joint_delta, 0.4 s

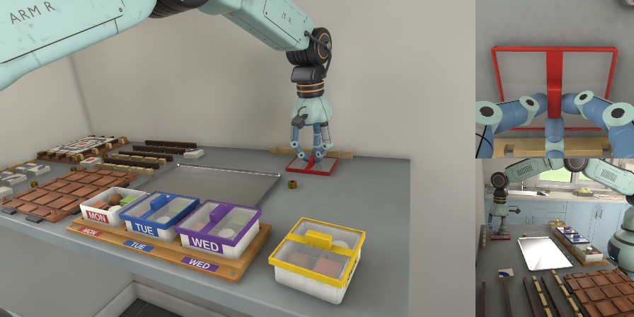R joints 1 57 51 1 61 -76, 673 -13 886, 6 2 -100, 28 96 3, 11, tips 0 -14 146, 11 7 146, -11 6 145. Torso joints 279. Base. Camera 63 -368 1146, 66 67 -34, 68 -73 -11

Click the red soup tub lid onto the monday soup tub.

R481378672496450520489t500505498i493495496m507496496 B500500500
